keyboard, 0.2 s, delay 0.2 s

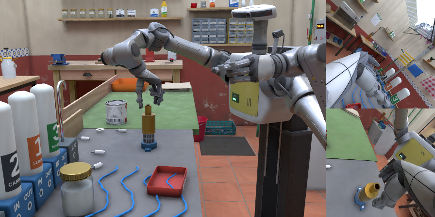R -60 269 1216, -1 100 0, 74 0 67, 69, tips 12 8 134, 26 93 135, 7 94 135, -10 43 71. L 147 91 837, -96 11 25, 25 0 97, 73, tips 9 10 133, 17 -112 134, 7 -47 81, -11 -44 72. Base. Camera 457, 0 23 97, 100 1 0

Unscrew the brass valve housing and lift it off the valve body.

R> a1 f6 w1 e23
